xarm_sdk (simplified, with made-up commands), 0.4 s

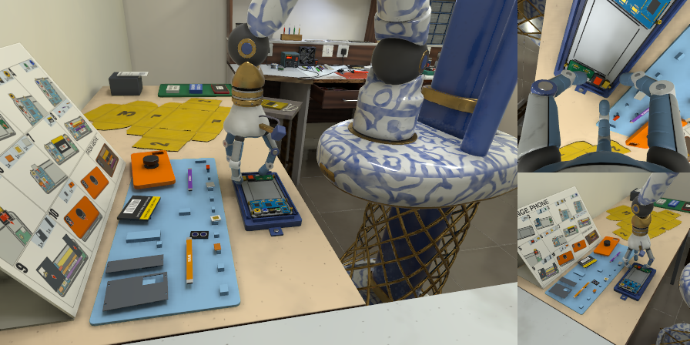R 405 -6 38, -1 0 -100, 99 -17 0, 52, tips 0 -36 145, 29 18 145, -27 17 143. Base. Camera 616 563 360, -35 -81 -47, -93 37 5
arm.set_servo_cartesian([404.9, -6.4, 38.1, -179.7, 0.2, 80.3])
arm.set_gripper_position(313)
arm.move_thumb(0.0, -36.1, 145.3)
arm.move_index(29.0, 18.3, 145.1)
arm.move_middle(-27.2, 17.0, 143.3)
base.move(0.0, 0.0, 0.0)

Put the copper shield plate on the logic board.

arm.set_servo_cartesian([396.5, -2.2, 45.5, -177.7, 3.7, 80.4])
arm.set_gripper_position(449)
arm.move_thumb(0.0, -45.2, 146.8)
arm.move_index(39.2, 23.0, 146.6)
arm.move_middle(-40.1, 24.2, 146.6)
